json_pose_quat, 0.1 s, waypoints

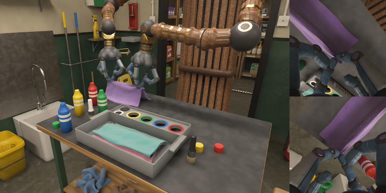R 425 -383 100, 15 12 -98, 99 -1 15, 2, tips 0 -8 177, 34 0 132, 0 14 180, -34 0 132. L 426 -173 100, 8 -12 -99, -100 1 -8, 2, tips 0 8 178, 35 0 132, 0 -13 180, -34 0 132. Base. Camera 1231 398 428, -77 -52 -37, -56 83 0
{"right": {"position": [0.425, -0.383, 0.100], "rotation": [0.010, 0.703, 0.705, 0.096], "gripper": 0.002, "thumb": [0.000, -0.008, 0.177], "index": [0.034, 0.000, 0.132], "middle": [0.000, 0.014, 0.180], "ring": [-0.034, 0.000, 0.132]}, "left": {"position": [0.426, -0.173, 0.100], "rotation": [0.015, 0.700, -0.710, 0.073], "gripper": 0.002, "thumb": [0.000, 0.008, 0.178], "index": [0.035, 0.000, 0.132], "middle": [0.000, -0.013, 0.180], "ring": [-0.034, 0.000, 0.132]}, "base": [0.000, 0.000, 0.000]}

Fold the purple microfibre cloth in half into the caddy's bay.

{"right": {"position": [0.426, -0.382, 0.129], "rotation": [0.015, 0.701, 0.705, 0.104], "gripper": 0.000, "thumb": [0.000, -0.005, 0.176], "index": [0.033, 0.000, 0.134], "middle": [0.000, 0.006, 0.176], "ring": [-0.034, 0.000, 0.133]}, "left": {"position": [0.427, -0.172, 0.129], "rotation": [0.022, 0.701, -0.710, 0.066], "gripper": 0.000, "thumb": [0.000, 0.006, 0.176], "middle": [0.000, -0.006, 0.176], "ring": [-0.034, 0.000, 0.133]}}
